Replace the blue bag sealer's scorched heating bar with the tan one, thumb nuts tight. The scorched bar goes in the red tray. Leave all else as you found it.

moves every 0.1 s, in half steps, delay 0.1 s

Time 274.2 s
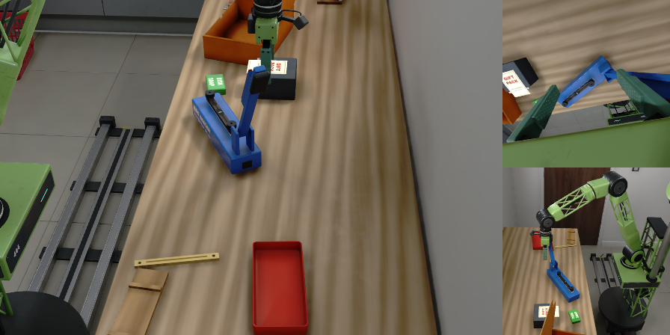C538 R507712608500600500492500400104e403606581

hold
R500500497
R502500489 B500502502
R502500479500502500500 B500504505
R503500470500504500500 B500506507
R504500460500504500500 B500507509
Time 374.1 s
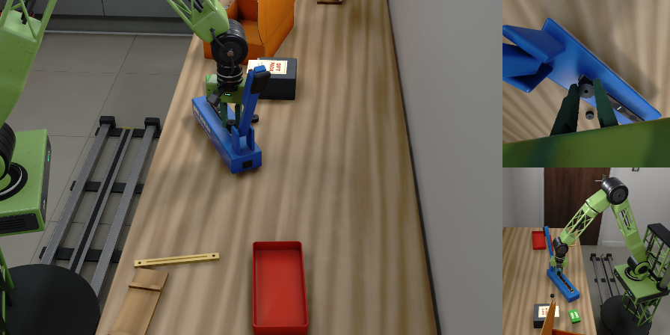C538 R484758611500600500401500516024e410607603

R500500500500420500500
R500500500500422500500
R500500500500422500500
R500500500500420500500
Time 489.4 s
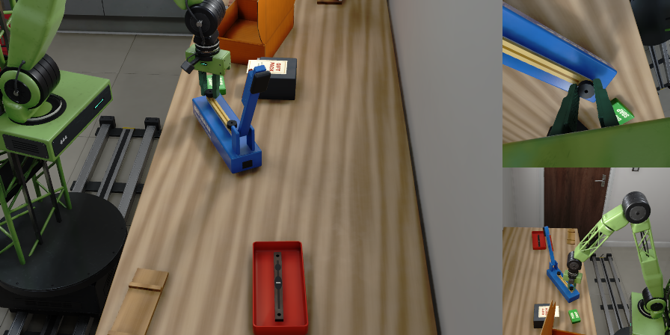C538 R469759648500600500412500547025e403601664

R500500500502578499500
R500500500502580499500
R500500500502580499500
R500500500502578499500
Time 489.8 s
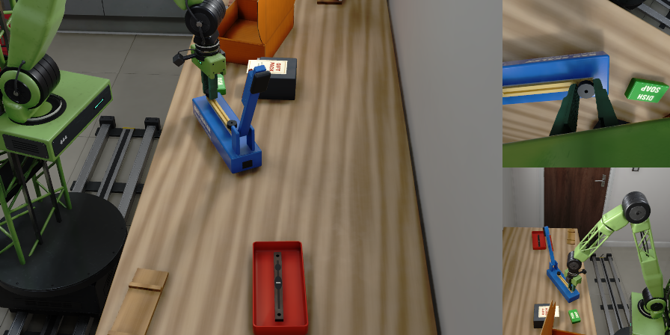C538 R469759648500600500454500589025e403601664

R500500500500572500500
R500500500500546500500
hold
hold
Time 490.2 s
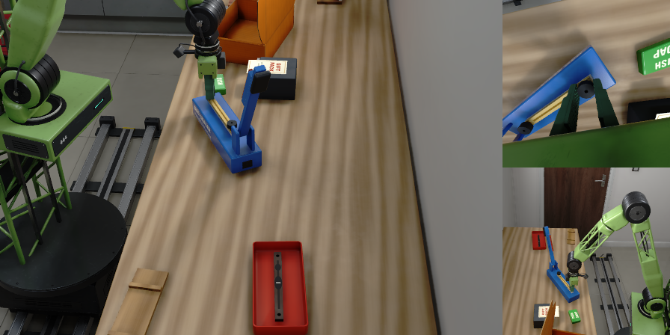C538 R469759648500600500502500600025e403601664

hold
R500500500500500500510
hold
hold
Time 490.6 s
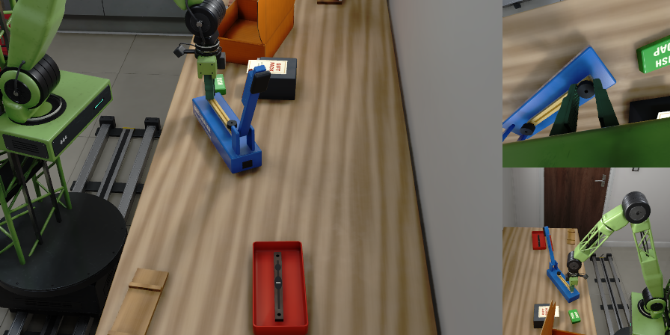C538 R469759648500600500503500600027e403601664

hold
R500500500502482499500
R500500500502450499500
R500500500500428500500
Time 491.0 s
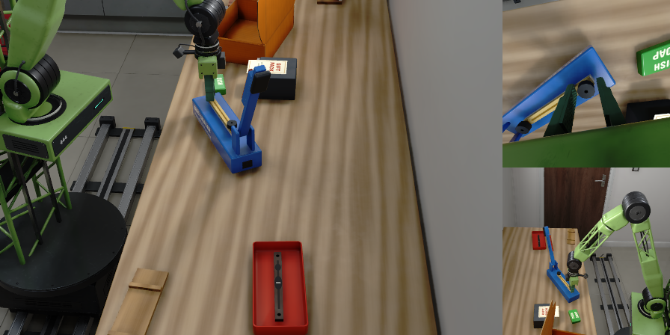C538 R469759648500600501492499600035e403601664

R500500500499422498500
R500500500499422498500
R500500500500420500500
R503500500500420500500
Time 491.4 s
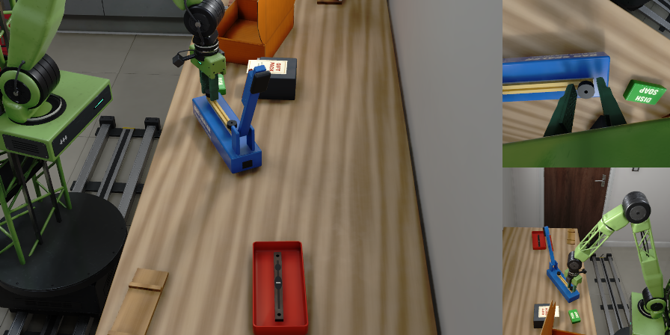C538 R469759648501600500438500578035e403601664

R500500500500422500500
R498498501500422500500
R500500500500422500500
R500500500500420500500
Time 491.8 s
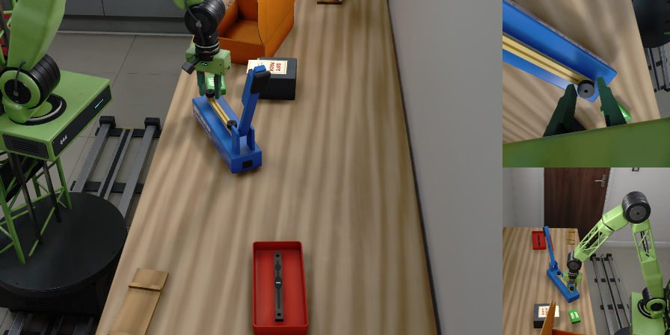C538 R469758649500600501404500529035e403601664

R500500500500420500500
R500500500502422499500
R500500500502422499500
R500500500499422498500
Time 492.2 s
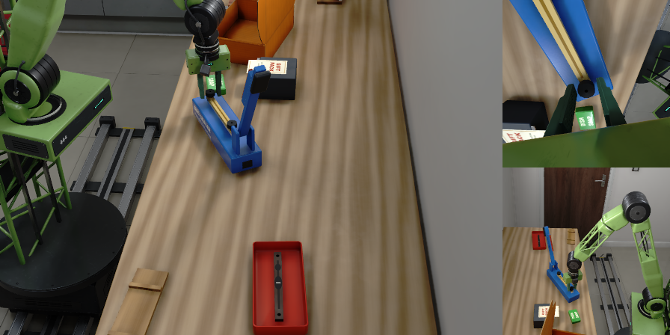C538 R469758649500600501405501470035e403601664

R500500500499422498500
R500500500500420500500
R500500500500420500500
R500500500500422500500
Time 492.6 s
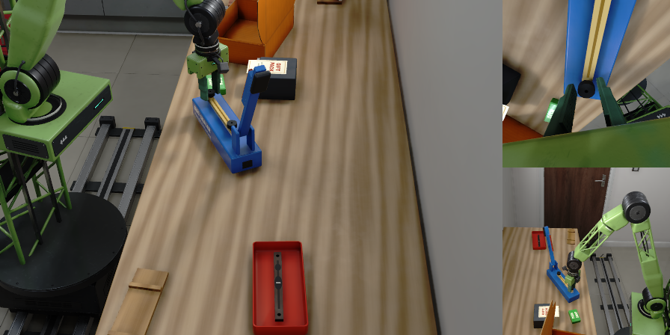C538 R469759648500600501433501426035e403601664

R500500500500422500500
R500500500500420500500
R500500500500420500500
R500500500500422500500
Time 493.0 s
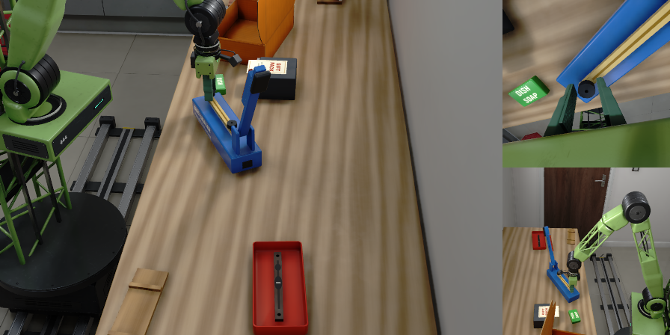C538 R469758649500600501494501400035e403601664

R500500500500422500500
R500500500499418498500
R500500500499418498500
R500500500500418500500
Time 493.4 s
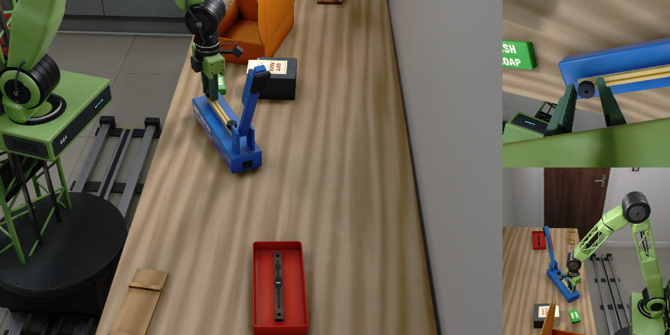C538 R469759649500600501553500415035e403601664

R500500500500418500500
R500500500500418500500
R498500501500418500500
R500500500500418500500
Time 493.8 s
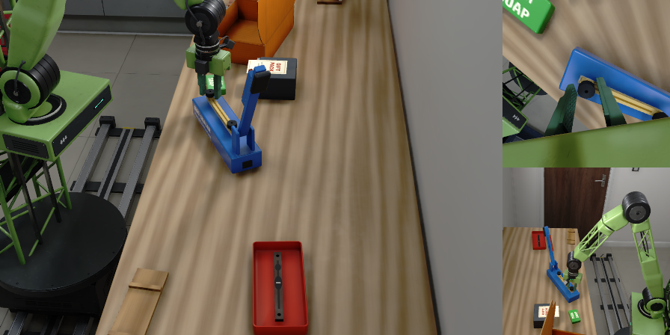C538 R469758649500600500593500462035e403601664

R500500500500416500500
R500500500502416499500
R500500500502418499500
R499500498500420500500
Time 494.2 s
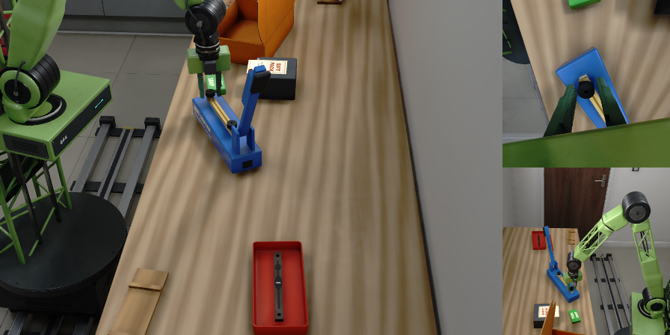C538 R469758649500600501597500524035e403601664

R500500500499420498500
R500500500499420498500
R500500500500420500500
R500500500500426500500
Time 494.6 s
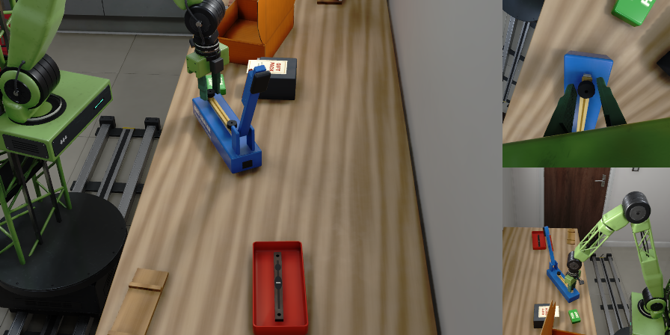C538 R469758648500600500565500576035e403601664

R500500500500452500500
R500500500500482500500
hold
R500500500500500500481
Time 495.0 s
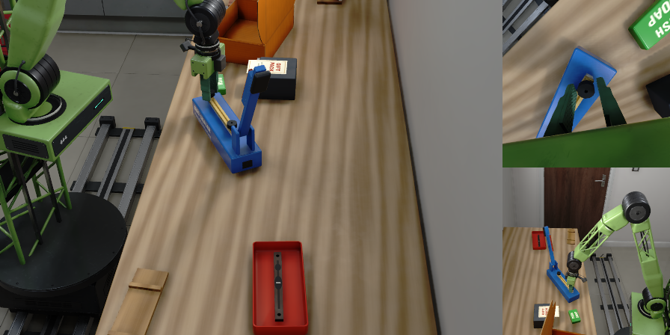C538 R469759648500600500541500591035e403601664

hold
hold
hold
hold
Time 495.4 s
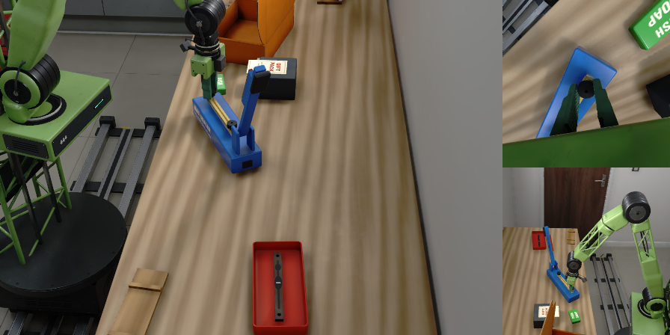C538 R469759648500600500541500591024e403601664

hold
R500500500500504500500
R500500500500532500490
R500500500500562500500
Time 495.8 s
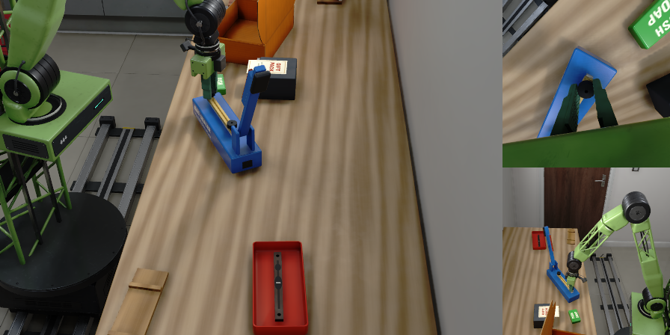C538 R469759648500600500545500590023e403601664

R500500500500576500500
R500500500500578500500
R500500500500580500500
R500500500500580500500
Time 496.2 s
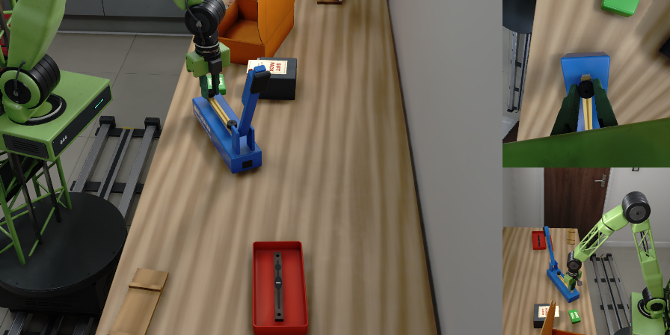C538 R469759648500600500586500551023e403601664

R500500500501582502500
R500500500501582502500
R500500500501582502500
R500500500501584502500
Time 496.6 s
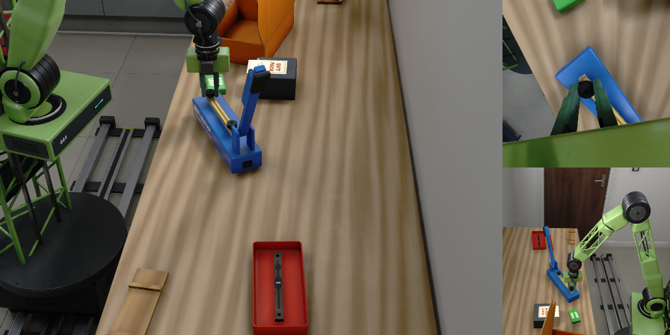C538 R469759648500600500600500492023e403601664

R500500500501584502500
R500500500501582502500
R500500500501582502500
R500500500501582502500
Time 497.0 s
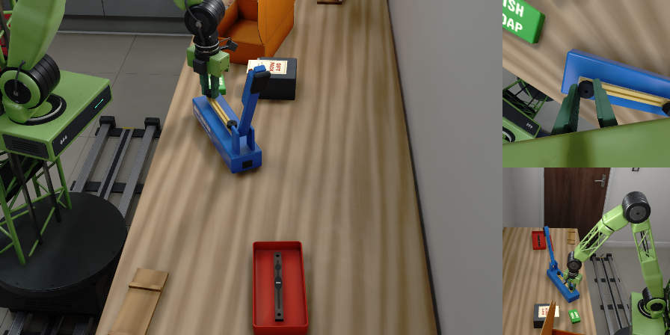C538 R469759648500600500575500434023e403601664

R500500500501582502500
R498500501501582502500
R498500501503582500500
R498500501503580500500
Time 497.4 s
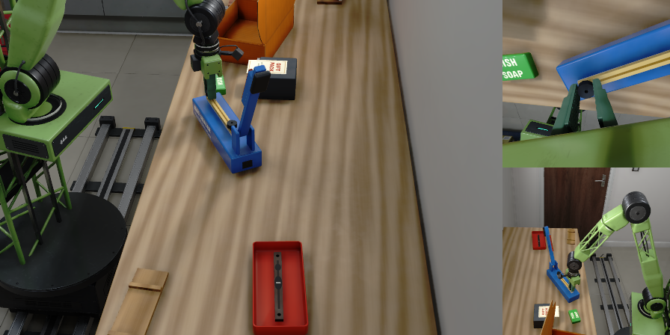C538 R469759648500600500523500403023e403601664

R500500500503578500500
R500500500503578500500
R500500500503580500500
R500500500503580500500
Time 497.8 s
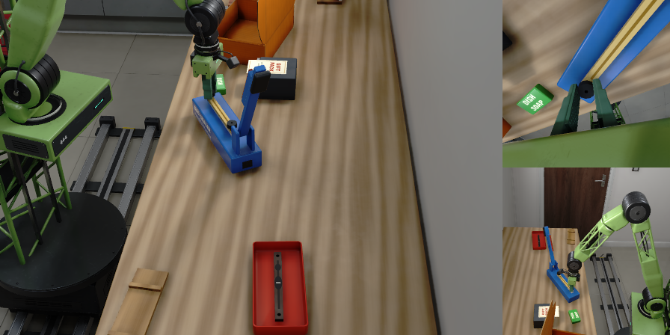C538 R469759648500600500464500407023e403601664

R500500500503578500500
R500500500503578500500
R500500500502580499500
R500500500502580499500
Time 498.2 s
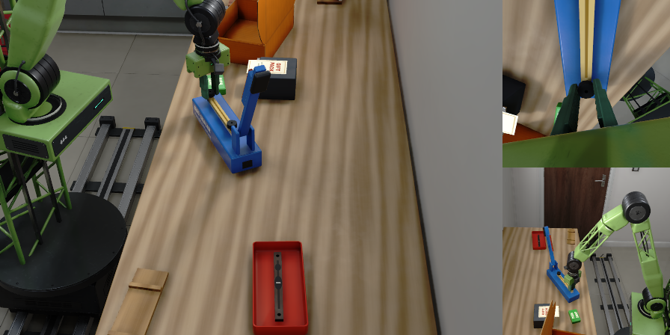C538 R469759648500600500417500444023e403601664

R500500500502578499500
R500500500502578499500
R500500500501580502500
R500500500501580502500
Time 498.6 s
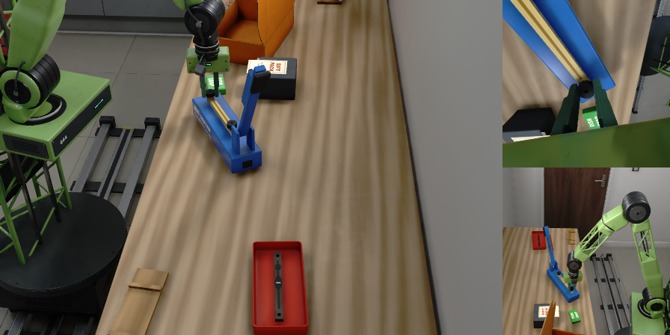C538 R469759648500600500400500501023e403601664

R500500500500578500500
R500500500501578502500
R500500500501580502500
R500500500501580502500
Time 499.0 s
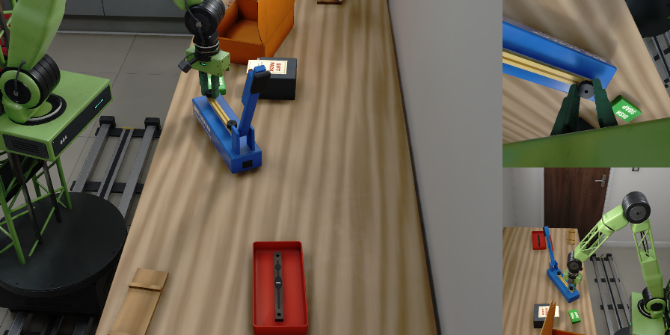C538 R469759648500600500418500557023e403601664

R500500500503578500500
R500500500503578500500
R500500500501578502500
R501500502503580500500
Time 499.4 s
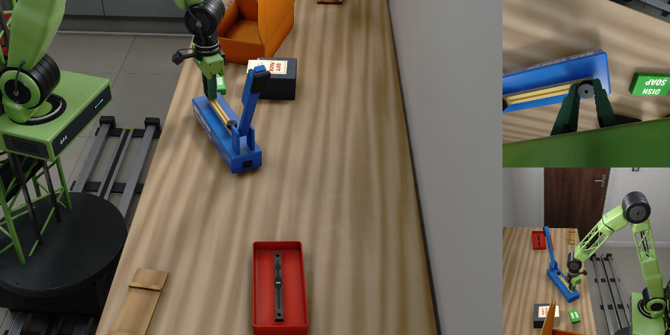C538 R469759648500600500465500594023e403601664

R501500502503568500500
R500500500503536500500
hold
hold
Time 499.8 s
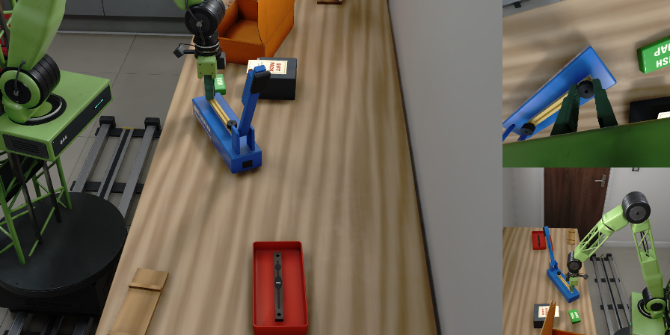C538 R469759648500600500503500600023e403601664

R501498502502498499511
hold
hold
R500500500
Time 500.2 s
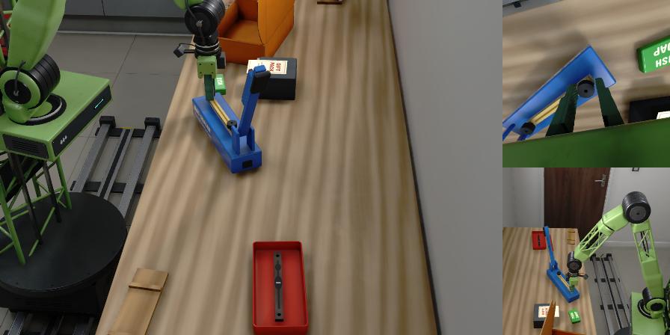C538 R469758648500600500503500600035e403601664

R500502500501498502500
R500500500500474500500
R500500500500442500500
R498500501500424500500
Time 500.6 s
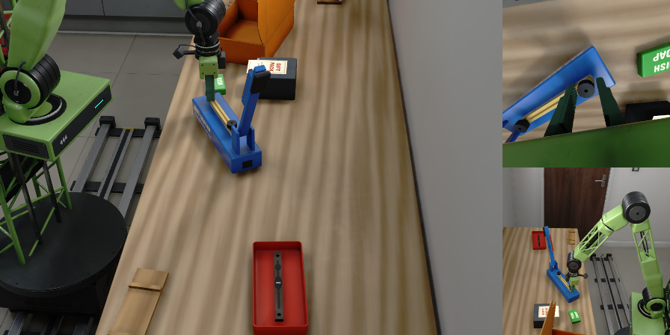C538 R469759648500600500489500599034e403601664

R500502500500420500500
R500500500500420500500
R500498500500422500500
R500500500502422499500
